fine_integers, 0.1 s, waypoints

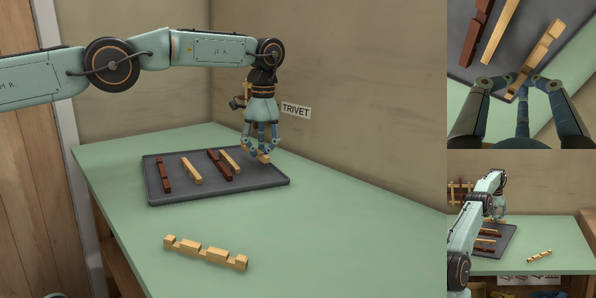R 651 -196 56, 1 0 -100, 97 -26 1, 8, tips 0 -16 146, 5 8 143, -6 8 142. Camera 127 -696 332, 58 73 -35, 78 -62 0
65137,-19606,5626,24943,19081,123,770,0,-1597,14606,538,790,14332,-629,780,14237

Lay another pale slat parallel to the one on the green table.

65060,-19641,5781,25020,19149,56,409,0,740,13201,-700,-1108,13015,376,-949,13238
